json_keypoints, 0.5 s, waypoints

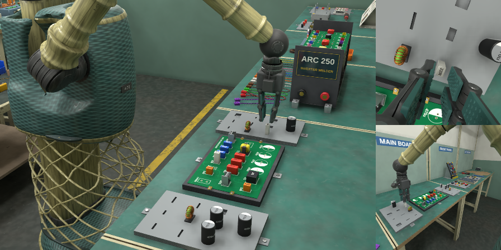R 743 32 73, 0 -1 -100, 99 17 0, 20. Base. Camera 1155 -1191 639, -45 78 -43, 87 50 0
{"arm": {"points": [742.7, 32.9, 192.8, 722.8, 28.6, 72.8, 762.5, 35.3, 72.7]}, "base": [0.0, 0.0, 0.000]}

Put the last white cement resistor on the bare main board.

{"arm": {"points": [743.6, 37.0, 148.7, 723.9, 34.8, 28.7, 763.8, 40.1, 28.8]}, "base": [0.1, 0.0, 0.000]}
